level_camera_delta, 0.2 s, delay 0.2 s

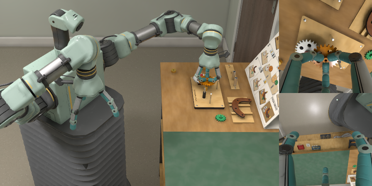R -163 852 968, 0 100 0, 59 0 81, 142, tips 0 -82 147, 71 41 147, -71 41 147. L 298 1097 1457, 0 100 0, 80 0 -60, 11, tips 0 14 132, 11 -6 132, -12 -6 132. Base. Camera 1163, 0 63 78, 100 1 0

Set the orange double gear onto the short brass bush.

R500500500500500500500 L500521500500501500489t500498498i497502499m504502498 B500500500
